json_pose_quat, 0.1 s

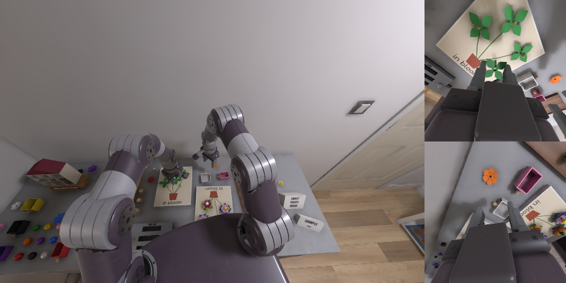R 483 -152 109, -1 1 -100, -85 -52 0, 53. L 440 54 99, 0 1 -100, 49 -87 -1, 39. Base. Head -17 50. Camera 17 -24 872, 61 -19 -77, -30 -96 0
{"right": {"position": [0.483, -0.152, 0.109], "rotation": [0.001, -0.872, 0.490, 0.006], "gripper": 0.053}, "left": {"position": [0.440, 0.054, 0.099], "rotation": [0.004, -0.967, -0.254, -0.002], "gripper": 0.039}, "base": [0.000, 0.000, 0.000], "head": [-0.300, 0.869]}

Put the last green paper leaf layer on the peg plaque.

{"right": {"position": [0.481, -0.181, 0.110], "rotation": [-0.004, -0.872, 0.489, 0.005]}, "left": {"position": [0.443, 0.050, 0.094], "rotation": [-0.001, -0.965, -0.262, -0.004]}, "head": [-0.298, 0.869]}
